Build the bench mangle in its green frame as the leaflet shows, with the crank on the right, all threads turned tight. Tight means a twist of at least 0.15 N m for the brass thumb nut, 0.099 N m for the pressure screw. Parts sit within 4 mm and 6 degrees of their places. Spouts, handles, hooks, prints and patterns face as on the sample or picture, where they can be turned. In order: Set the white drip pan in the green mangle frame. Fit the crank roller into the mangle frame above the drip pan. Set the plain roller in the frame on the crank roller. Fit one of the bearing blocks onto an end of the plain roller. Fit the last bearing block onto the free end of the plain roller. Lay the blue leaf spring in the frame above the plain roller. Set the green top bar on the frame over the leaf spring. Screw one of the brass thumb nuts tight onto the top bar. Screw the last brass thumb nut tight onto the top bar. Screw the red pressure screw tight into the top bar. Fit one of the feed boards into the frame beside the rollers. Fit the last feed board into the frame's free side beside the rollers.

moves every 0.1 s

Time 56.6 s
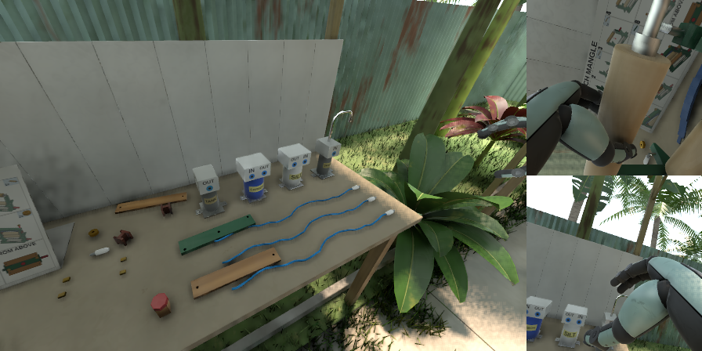C536 R598544326435562543496440580062t513502604i517577606m503576605e628590246 L322588261450587496543521412037t511485604i518438605m503434605e381579179

L502503500
L502498500
hold
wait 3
L502496499
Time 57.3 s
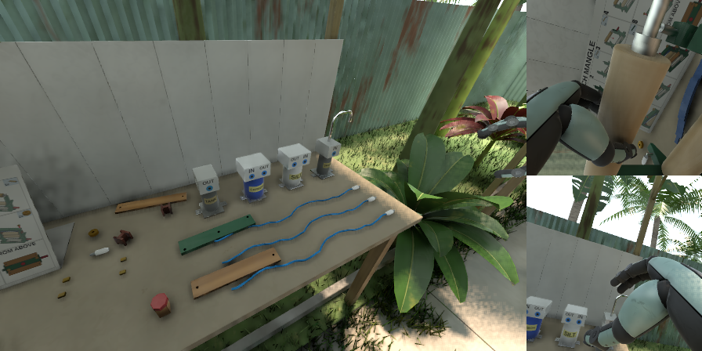C536 R598544326435562543496440580062t513502604i517577606m503576605e628590245 L322589261450587496543521412037t511485604i518438605m503434605e381580179

L503495499
hold
hold
hold
L500497499499499501500
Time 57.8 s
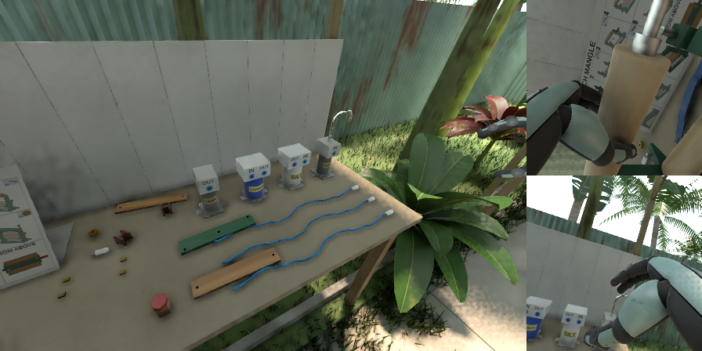C536 R598544326435562543496440580062t513502604i517577606m503576605e628590245 L323589261450587496543521412037t511485604i518438605m503434605e381580179

L499497499499499502500
L500497500499499503500
L500497500499499503500
L501500499
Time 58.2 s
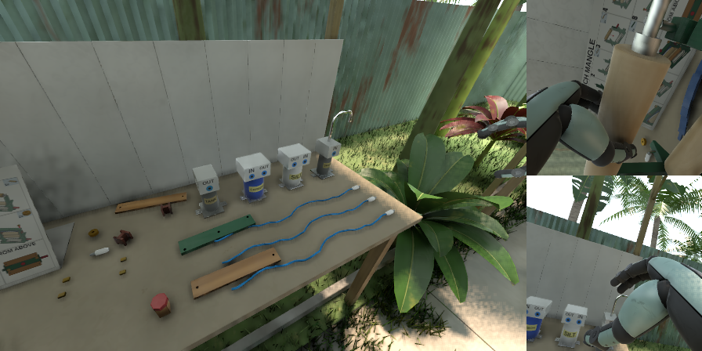C536 R598544326435562543496440580062t513502604i517577606m503576605e628590245 L322589261447585493544521413037t511485604i518438605m503434605e381580179

L501503499
L502504499
L502505499t503461484
L501506500
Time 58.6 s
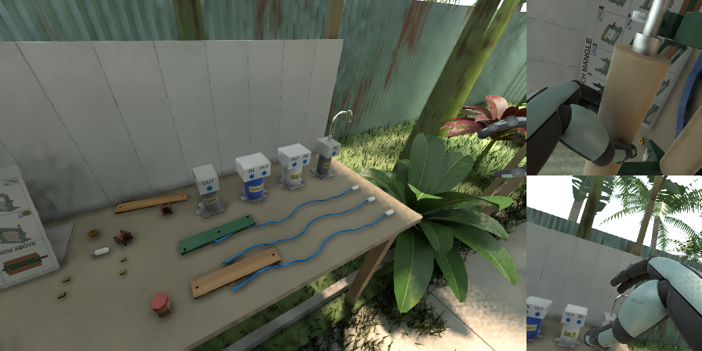C536 R598544326435562543496440580062t513502604i517577606m503576605e628590245 L322593261447585493544521413037t511485604i518438605m503434605e382582179

L501506500
L502506499
L502505499
L501504500
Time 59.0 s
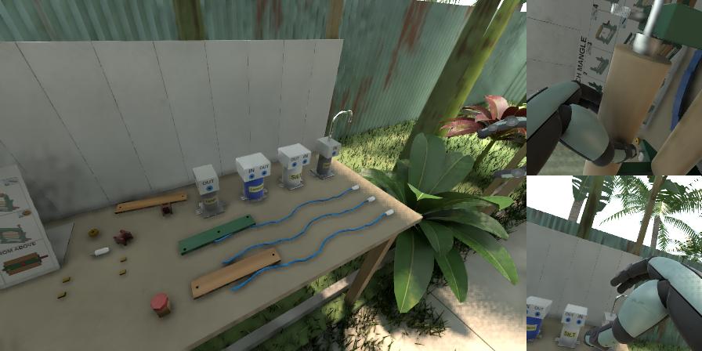C536 R598544326435562543496440580062t513502604i517577606m503576605e628590245 L322597261447585493544521413037t511485604i518438605m503434605e383584179

L501503500
hold
hold
hold
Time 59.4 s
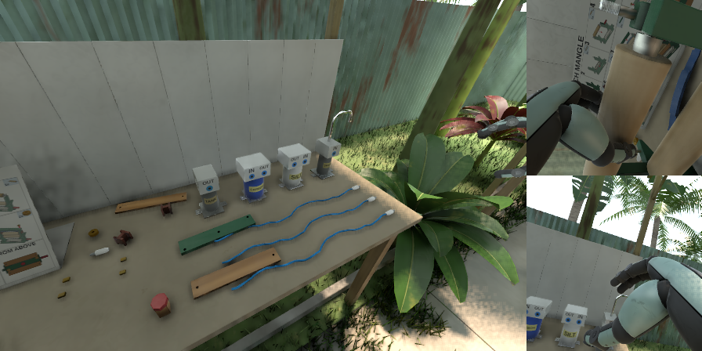C536 R598544326435562543496440580062t513502604i517577606m503576605e628590245 L322599261447585493544521413037t511485604i518438605m503434605e383585179

L502503499
L502510499
L501516499
L501519499500500499500
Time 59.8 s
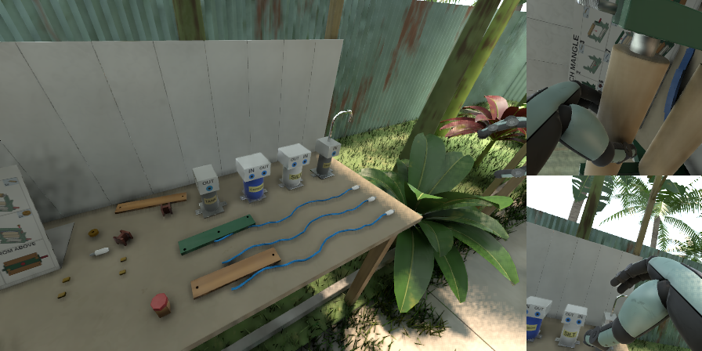C536 R598544326435562543496440580062t513502604i517577606m503576605e628590245 L322604261447585493544521413037t511485604i518438605m503434605e385589179

L502519499
L502516500
L502510500
L502505499
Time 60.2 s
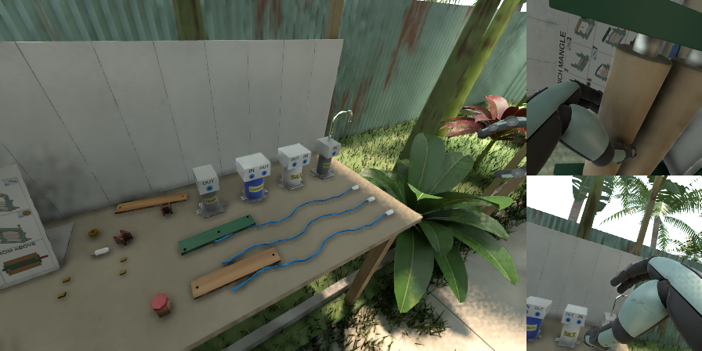C536 R598544326435562543496440580062t513502604i517577606m503576605e628590245 L322612261448585493544520413037t511485604i518438605m503434605e387593179

L501501499
hold
hold
L501498500t502470491i500517496m501512497
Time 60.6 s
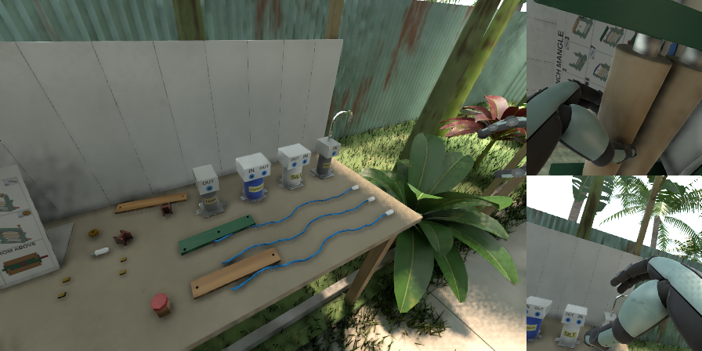C536 R598544326435562543496440580062t513502604i517577606m503576605e628590245 L322614261448585493544520413037t511485604i518438605m503434605e387593179

Lt500489498i500506499m500504499
Lt500501500i500499500m500499500
Lt500501500
Lt500501500i500499500m500499500
Lt500501500i500498500m500498500
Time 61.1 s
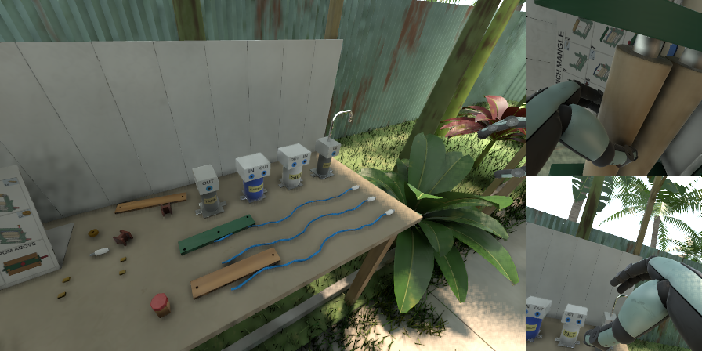C536 R598544326435562543496440580062t513502604i517577606m503576605e628590246 L322613261448585493544520413042t510488604i518435605m503433605e387594180

Lt501505499i500494500m500494500
Lt502512499i500487500m500489500
Lt502511500i500489500m500490500
Lt501507500i500494500m500495500
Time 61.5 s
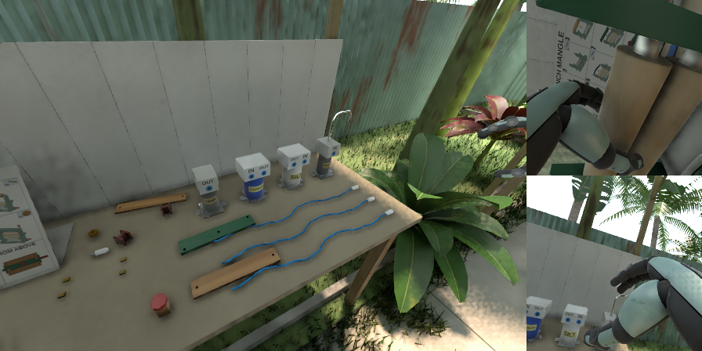C536 R598544326435562543496440580062t513502604i517577606m503576605e628590246 L322613261448585493544520413063t512498604i518424605m503422605e387593180

Lt501501501m501500500
hold
L501498499m500502500
L504493500m500501500
L508486500
L513478501
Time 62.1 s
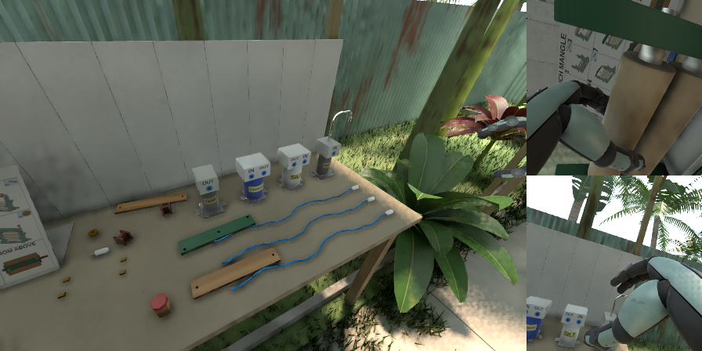C536 R598544326435562543496440580062t513502604i517577606m503576605e628590246 L323612261448585493544520413062t513498605i518423605m503423605e387592179

L517470502500501500500
L520463505501503501500
L522459509503505502500t500499500i500503500m500503500
L523457517505507503500t500496500i500505500m500505500
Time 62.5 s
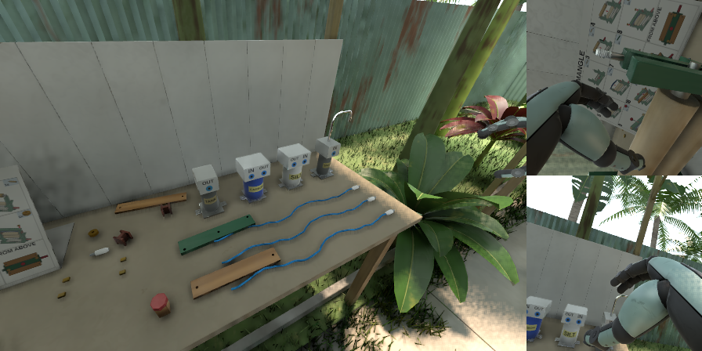C536 R598544326435562544496440580062t513502604i517577606m503576605e628590246 L331598263447584496541522412062t513498605i518423605m504423605e384586177

L521458524506509504500i500505500m500505500
L518463532506512505500t500496500i500504500m500504500
L516468539507515505500t500496500
L517475543508517505500i500503500
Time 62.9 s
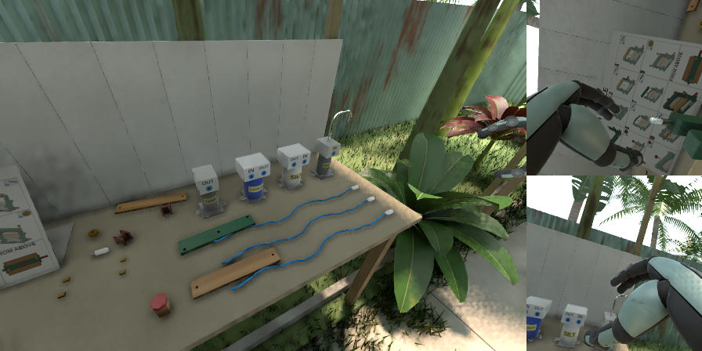C536 R598544326435562544496440580062t513502604i517577606m503576605e628590246 L341579278442580515522534408052t513494605i518429605m504429605e378580184

L520483545508520505500t501483498i500511499m500506499e489505523
L525491544507523505500t500498500i500502500m500501500
L529498541505524505500t500501500i500498500
L532505539503523505500
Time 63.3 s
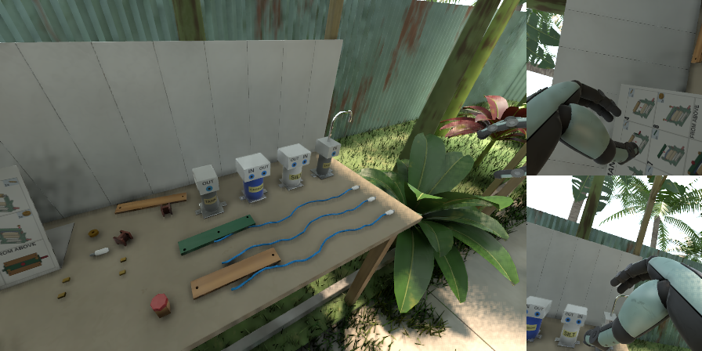C536 R598544326435562543496440580062t513502604i517577606m503576605e628590245 L352575299445573541489542410042t513487605i518433605m504431605e373581193

L534512538502521504500
L535517537500520504500
L534520536499518504500
L533522536498516504500
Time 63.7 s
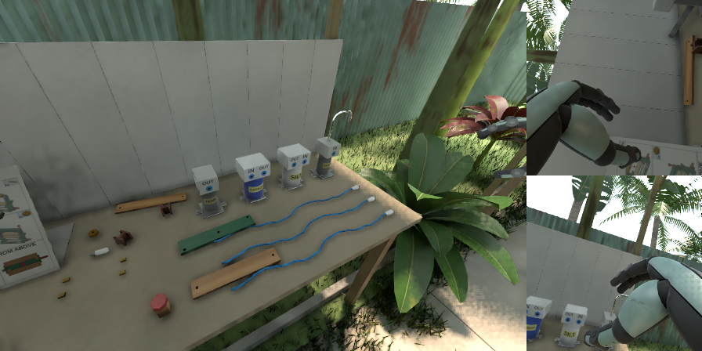C536 R598544326435562543496440580062t513502604i517577606m503576605e628590245 L365580314453569555463541417047t513490605i518430605m504431605e370580203

L532524536497515504500e492497533
L531525536497514504500e494499536
L531525536497512504500e496501538
L530526536497511504500e499505541
